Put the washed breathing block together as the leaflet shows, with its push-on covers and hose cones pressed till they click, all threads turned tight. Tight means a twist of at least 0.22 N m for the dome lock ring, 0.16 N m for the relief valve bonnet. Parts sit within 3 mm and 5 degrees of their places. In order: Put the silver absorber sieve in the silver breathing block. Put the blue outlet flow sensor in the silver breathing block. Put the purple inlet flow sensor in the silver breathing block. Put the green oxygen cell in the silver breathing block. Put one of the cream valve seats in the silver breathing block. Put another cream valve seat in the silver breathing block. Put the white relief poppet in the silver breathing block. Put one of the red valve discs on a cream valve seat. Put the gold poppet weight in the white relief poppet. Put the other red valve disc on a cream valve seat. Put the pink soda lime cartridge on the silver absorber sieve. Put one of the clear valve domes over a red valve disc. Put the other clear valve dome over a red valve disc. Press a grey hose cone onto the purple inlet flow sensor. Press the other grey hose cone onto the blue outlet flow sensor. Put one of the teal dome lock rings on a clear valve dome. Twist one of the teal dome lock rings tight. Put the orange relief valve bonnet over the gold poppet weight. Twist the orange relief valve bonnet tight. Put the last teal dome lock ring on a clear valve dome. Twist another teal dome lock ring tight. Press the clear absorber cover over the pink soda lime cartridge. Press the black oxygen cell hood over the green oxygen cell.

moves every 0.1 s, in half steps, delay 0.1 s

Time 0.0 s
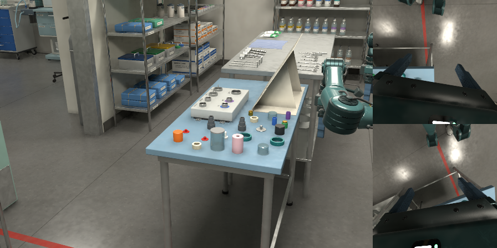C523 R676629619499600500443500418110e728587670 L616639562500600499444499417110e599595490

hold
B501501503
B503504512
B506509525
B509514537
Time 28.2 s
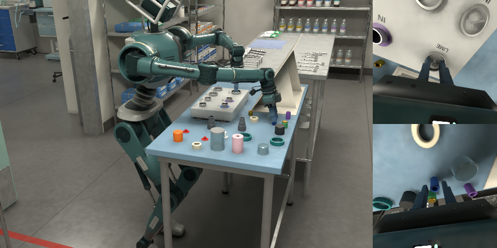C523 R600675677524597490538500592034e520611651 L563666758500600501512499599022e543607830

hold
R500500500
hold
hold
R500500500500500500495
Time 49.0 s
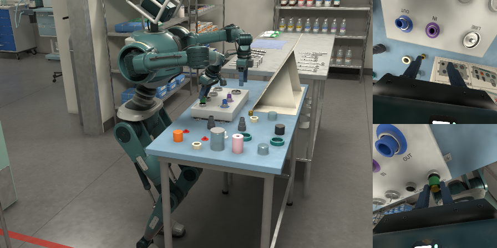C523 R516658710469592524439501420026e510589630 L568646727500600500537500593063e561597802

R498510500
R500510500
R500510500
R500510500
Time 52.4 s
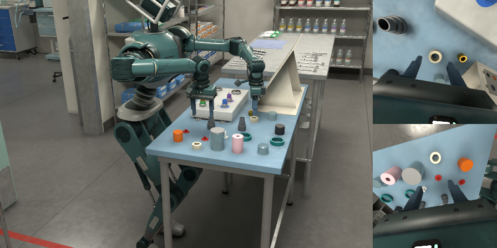C523 R513649628505599512408500540062e444588593 L577670691500600501512499599063e565607764

R490516375488554509500
R490518385490550509500
R493518398492544508500
R496516420494528504500
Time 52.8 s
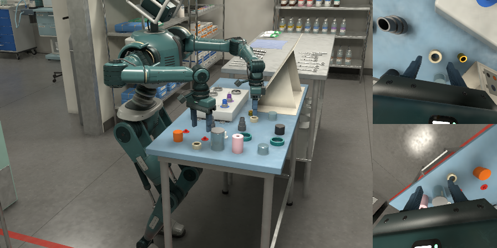C523 R511653602502600504431499572062e437593593 L577670691500600501512499599063e565607764

R497516446496514502500
R497518472
R500520490
R500514498
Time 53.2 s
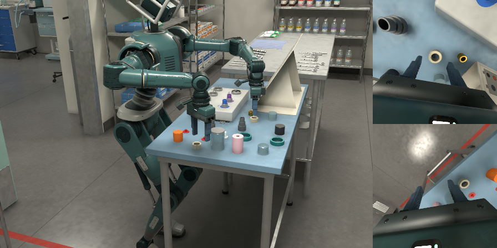C523 R510657592501600502439499579062e436595593 L577670691500600501512499599063e565607764

R500506500
hold
hold
hold
L500510502
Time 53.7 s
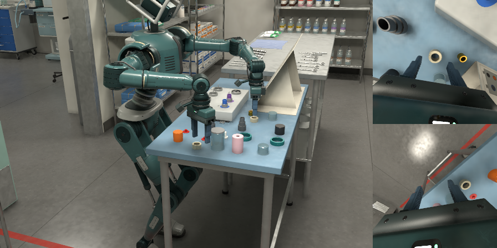C523 R510658592501600501438499579062e436595593 L577670691500600501512499599063e565607764

L500522502
L502530500
L502532500500500500488
L500528500
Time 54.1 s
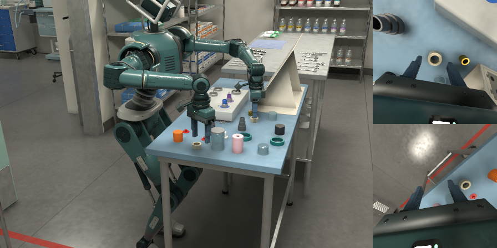C523 R510658592501600501438500579062e436595593 L578675691500600501512499599062e564609764

L498522500
L500512500
L500506500
hold
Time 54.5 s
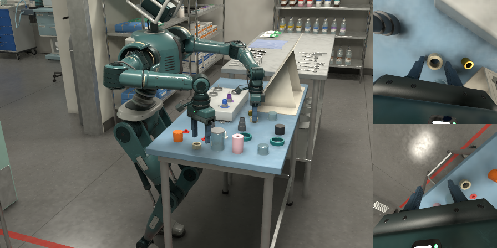C523 R510658592501600501438500579062e436595593 L577679692500600501512499599051e564612764

hold
L500500500500500500483
hold
hold
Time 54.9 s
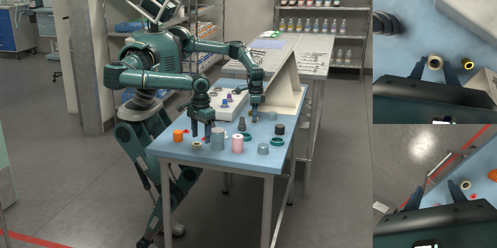C523 R510658592501600501438500579062e436595593 L577679692500600501512499599040e564612764

hold
hold
L500500500500500500495
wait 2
L496480508
L489458517
R500500500 L476440537498506500500
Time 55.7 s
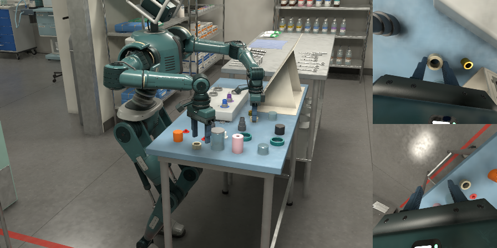C523 R510658592501600501438499579062e436595593 L577677692500600501512499599038e564611765

L461432558500510500500
L452428574500512500500
L446430583502514502500
L440434589502514502500
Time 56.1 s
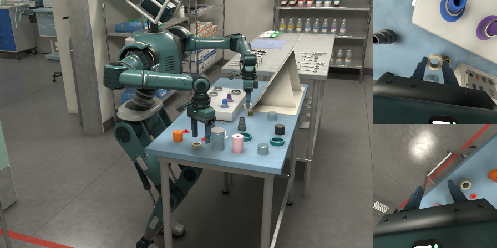C523 R510658592501600501438499579062e436595593 L570663704501600500518500598038e565604778

L437440593502514502500
L435450597502514502500
L435464599502512502500e469482595
L439490593500512502500e462490588
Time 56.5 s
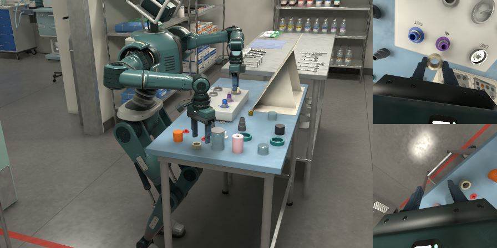C523 R510658592501600501438499579062e436595593 L556650724500600500529500596038e562598798

L448516580500512500500
L463532554502508502500
L479536529502504502500
L491526512
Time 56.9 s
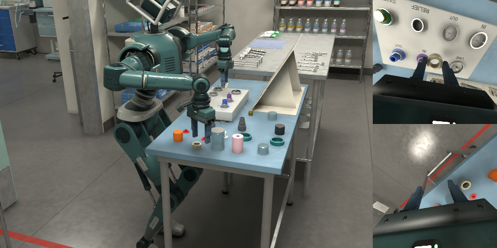C523 R510658592501600501438500579062e436596593 L545652741500600500536500593038e555599815

hold
hold
L500500500
hold
B497504500
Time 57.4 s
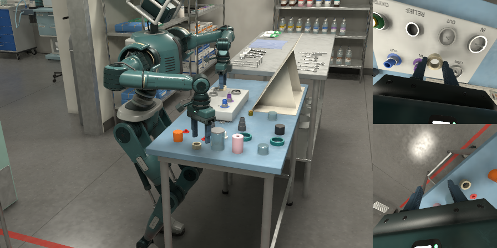C523 R510658592501600501438500579062e436596593 L544655742500600501537499593038e554600816

B494511500
B490519500
B487525500
B484529500
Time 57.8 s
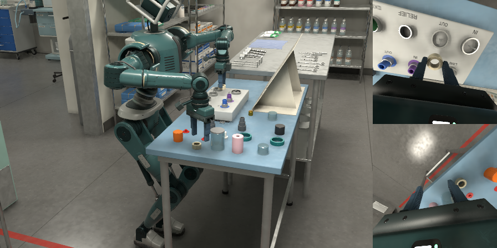C523 R509658598501600501438499579062e436596598 L543655749500600501537499593038e553600821

B483531500
B483531501
B484530501
B486526500
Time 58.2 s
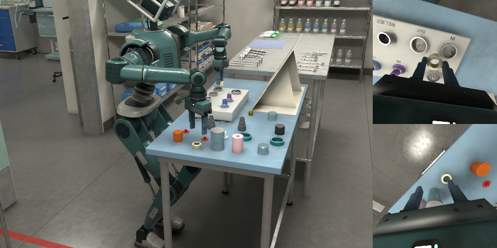C523 R508658614501600501438500579062e434596613 L541655764500600501537499593038e552600836

B489520500
B492513500
B496506500
hold
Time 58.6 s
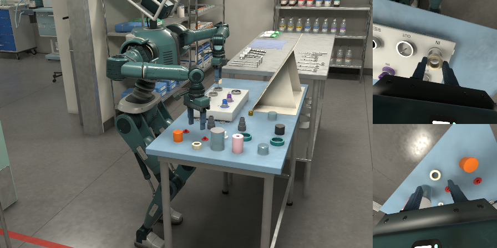C523 R507658623501600501438500579062e433596623 L540655774500600500537500593038e550600847

hold
hold
hold
L500498502
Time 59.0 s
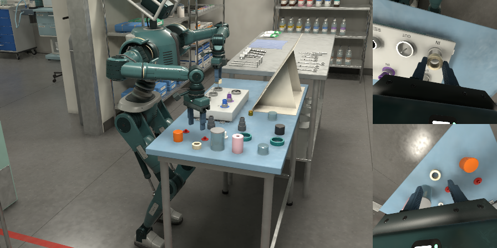C523 R507658623501600501438500579062e433596624 L540655773500600501537499593038e550600847

L500496500
L498496500
L498500500
L500516500
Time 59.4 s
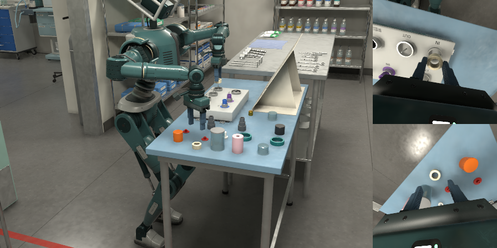C523 R507658623501600501438500579062e433596624 L540654773500600501537499593038e550600847

L500532500
L500528500
L500516500
hold
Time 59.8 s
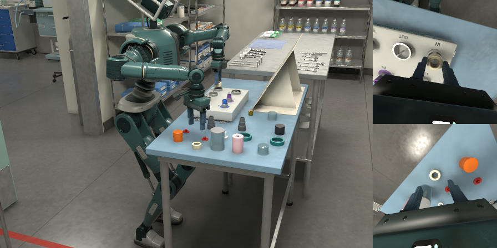C523 R507658623501600501438500579062e433596624 L540659773500600501537499593038e550602847

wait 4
L500502500
L500506500
L500508500
L502510500
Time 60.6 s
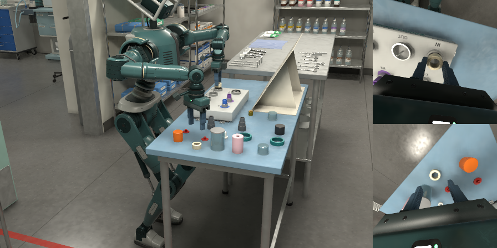C523 R507658623501600501438500579062e433596624 L540660773500600501537499593038e550603847

L502510500
L500508500
L500508500
L500510500
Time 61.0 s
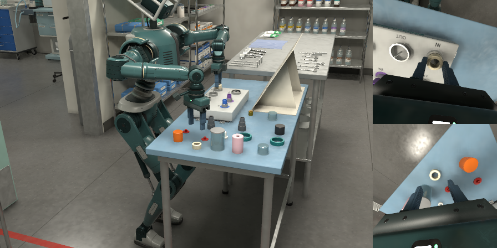C523 R507658623501600501438500579062e433596624 L540662773500600501537499593038e550604847

L500510500
L500510500
hold
L500502500
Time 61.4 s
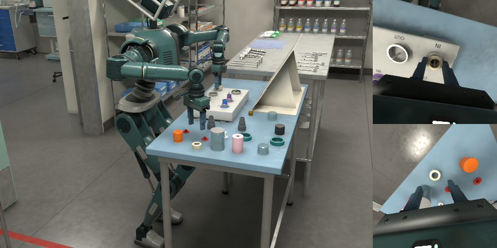C523 R507658623501600501438500579062e433596624 L540665773500600501537499593038e550605847

hold
hold
R500520500 L500500500500500500511
R498538500
R498540500
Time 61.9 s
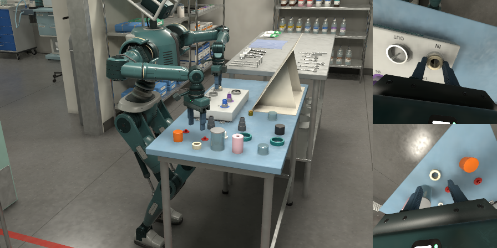C523 R507660623501600501438500579062e433596624 L540665773500600501537499593044e550605847

R500532500 L500498498
R500526500 L508482498
R500522500 L522466495
R500514500 L555464489
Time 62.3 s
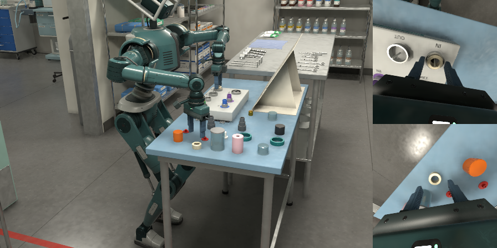C523 R507667623501600501438499579062e434598623 L541663773500600501537499593049e550604847

R500506500 L587472482500500500497
L609482477e513488479
R500502500 L617490476e518490469
Re500506500 L611496477498502498500e520496463
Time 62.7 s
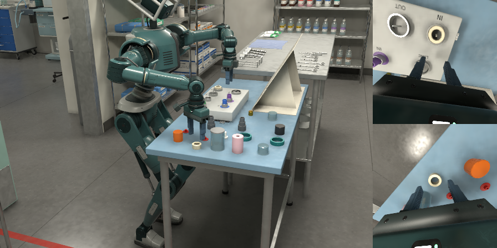C523 R506669623501600501438499579062e434598623 L558657770499600501537500593046e552602844

L599500481
L577502486
L555502489
L528502493
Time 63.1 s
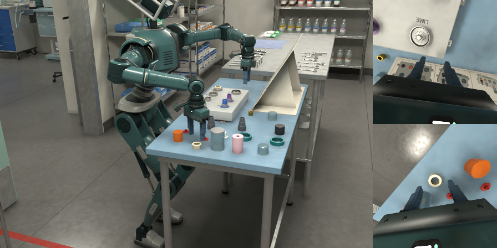C523 R506669623501600501438500579062e434599623 L579656765499600500537500593046e556601837

L508500498
hold
L500500500
R500502500
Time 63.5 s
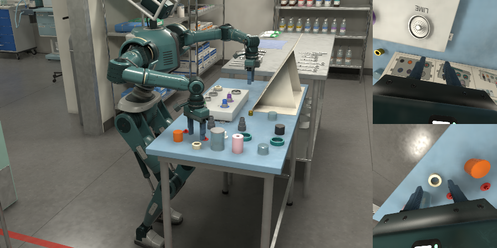C523 R506669623501600501438500579062e434599623 L583657765500600500537500593046e556602835

R500510500
R500520502
R500528502
R500532500500500500488
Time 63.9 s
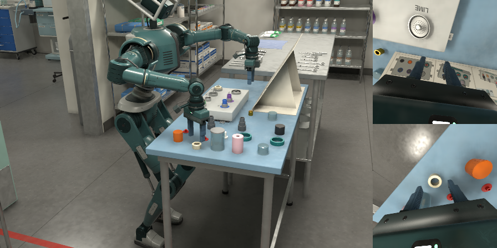C523 R506672623501600501438500579062e434599623 L583657765500600500537500593046e556602835

R498528500
R500520500
R500512500
R502506500
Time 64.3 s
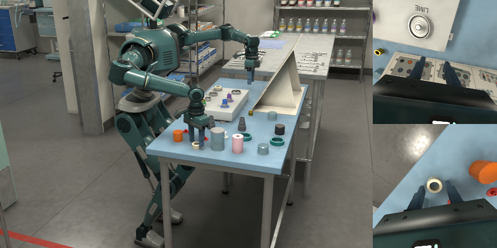C523 R506677623501600501438499579050e436600623 L583657765500600500537500593046e556602835

hold
hold
R498500500500500500484
hold
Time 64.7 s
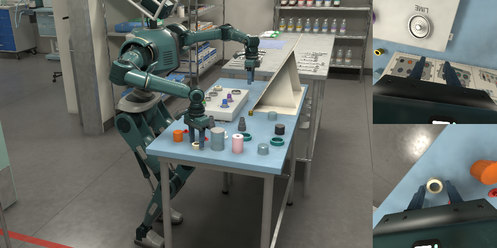C523 R506678623501600501438500579050e436600623 L583657765500600500537500593046e556602835

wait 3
R500500500500500500495
hold
hold
R504484510500498500500
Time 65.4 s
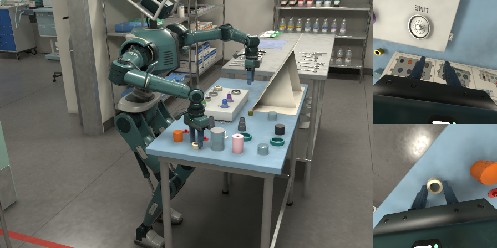C523 R506678623501600501438500579038e436600623 L583657765500600500537500593046e556602835

R507468526500494500500
R511460555500478500500
R514460579500460500500
R519460597500450500500
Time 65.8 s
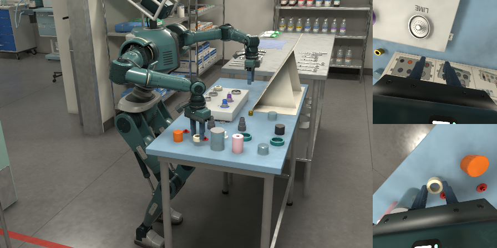C523 R508672632501600501429500571038e436599623 L583657765500600500537500593046e556602835

R521462607500446500500e546474502
R523464611500444500500e558468505
R523466611502446500500e568470509
R520468613502446502500e575470514
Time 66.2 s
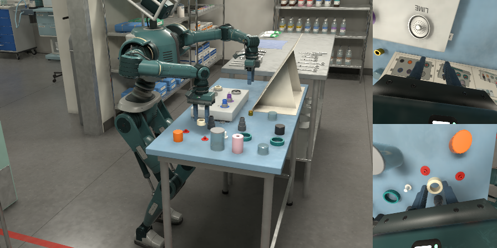C523 R513663655501600500407501536038e445594624 L583657765500600500537500593046e556602835

R522470615502444500500e585470522
R522472615502444500500e589470528
R522474615502446500500e592470537
R522476615502446500500e594472547
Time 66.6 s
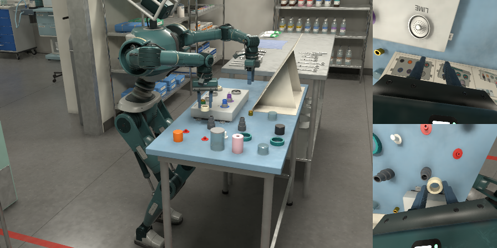C523 R518656680500600500400500495038e464587628 L583657765500600500537500593046e556602835

R522478615502444500500
R522478615502444500500
R520480617502446500500
R520484617502446498500
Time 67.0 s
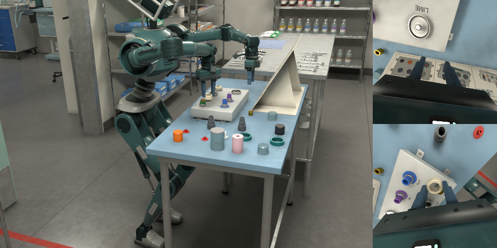C523 R523652705499600500411499454038e485582640 L583657765500600500537500593046e556602835

R522488615502446498500
R522492617502444500500
R520496615502446500500
R519506605500450498500e552504593
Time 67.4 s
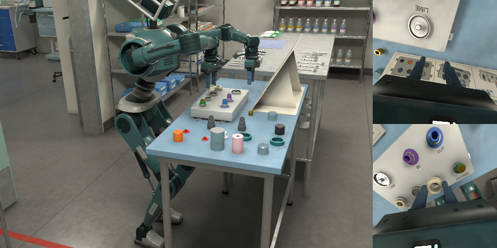C523 R528649731499600500439500421038e503581659 L583657765500600500537500593046e556602835

R518514591500456498500
R515518569502472498500
R510524545502490498500
R505534520500498500500
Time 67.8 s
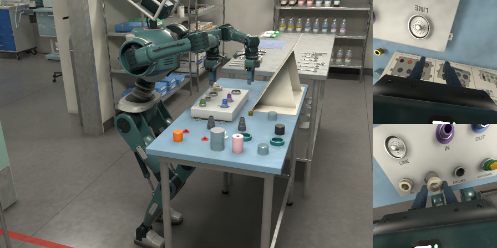C523 R532652749500600500462500408038e513583678 L583657765500600500537500593046e556602835

R504538506
R502528500
R500514498
hold
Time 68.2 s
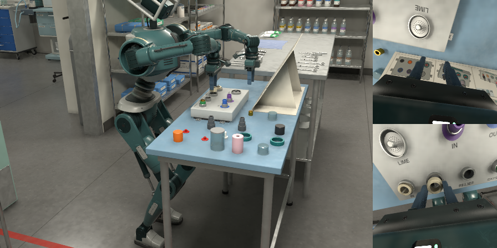C523 R532659750499600500462500407038e514587681 L583657765500600500537500593046e556602835

hold
R500500500
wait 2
R500502500
R500506500
R500508500
R500508500
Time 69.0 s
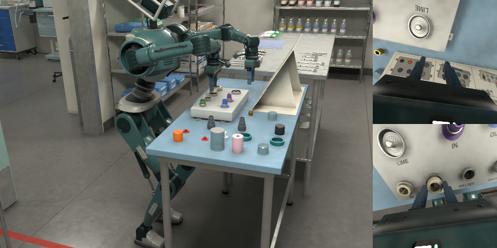C523 R532660750499600500462500407038e515588681 L583657765500600500537500593046e556602835

R500510500
R500510500
R500508500
R500508500
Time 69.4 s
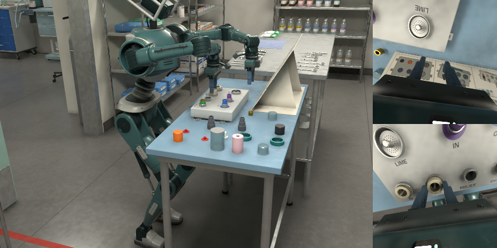C523 R532662750499600500462500407038e515589681 L583657765500600500537500593046e556602835

R500510500
R502510500
R502506500
R500502500
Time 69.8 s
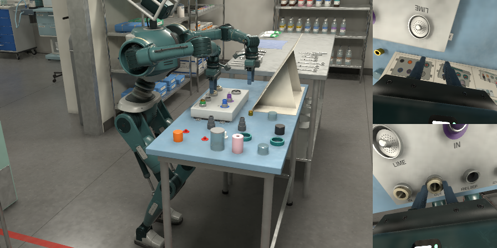C523 R532664750499600500462500407038e515590681 L583657765500600500537500593046e556602835

hold
hold
R500500500500500500511
hold
hold
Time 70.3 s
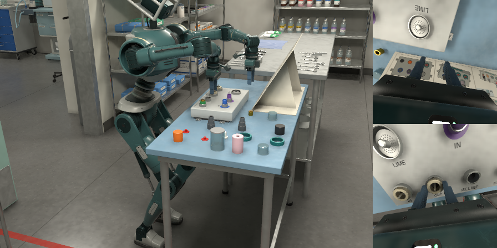C523 R532664750499600500462500407040e515590682 L583657765500600500537500593046e556602835

hold
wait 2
R500498500
R502482506
R508464508500498500500
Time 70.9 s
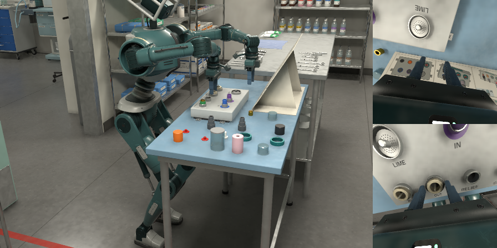C523 R532664750499600500462500407049e515590682 L583657765500600500537500593046e556602835

R521450489500488500500
R530446461500478500486
R528460427500472500500
R523480399500470500500
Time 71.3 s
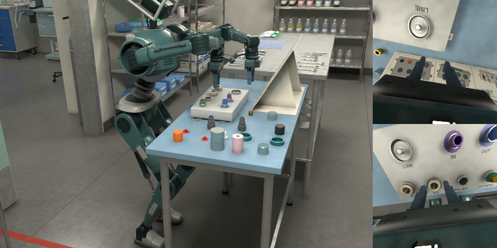C523 R537653746500600500473500404038e514586679 L583657765500600500537500593046e556602835

R518494385500468500500
R514502385500470500500
R510506384500470500500
R508510384500468500500
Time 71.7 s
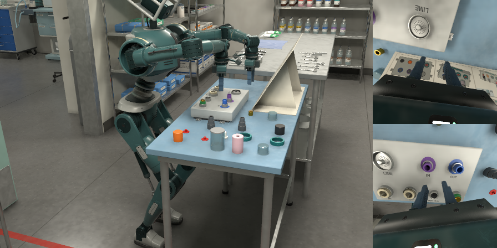C523 R540652721500600500496500400035e505587660 L583657765500600500537500593046e556602835

R508512384500468500500
R506514386498470500500
R504516384498470500500e441508445
R502518384500468500500
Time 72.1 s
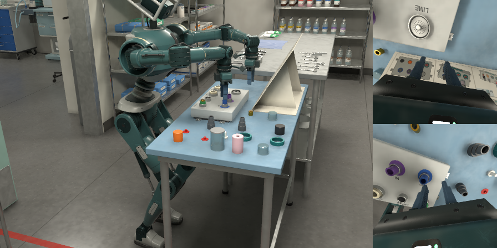C523 R541655695500600500520500402035e492591644 L583657765500600500537500593046e556602835

R502518386500468500500
R500520386500468500500
R498522386500468500500
R493524390498470500500
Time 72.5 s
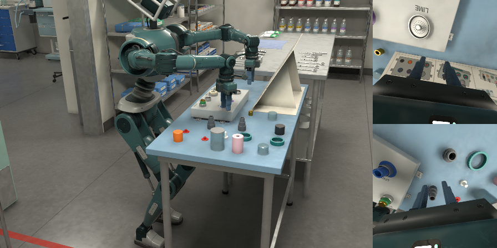C523 R541659670500600501543501410035e479594633 L583657765500600500537500593046e556602835

R493524398498472498500
R492524410500476500500
R491520431500484500500
R492516454500492500500
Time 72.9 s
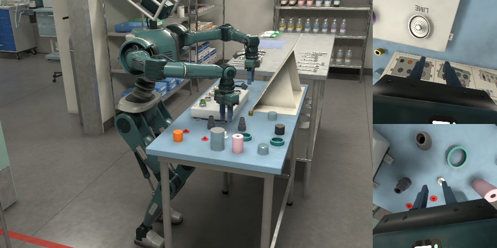C523 R539664649500600501559501420035e469598628 L583657765500600500537500593046e556602835

R495516476e494498498
R498518492e500498500
R502512500
R500506500
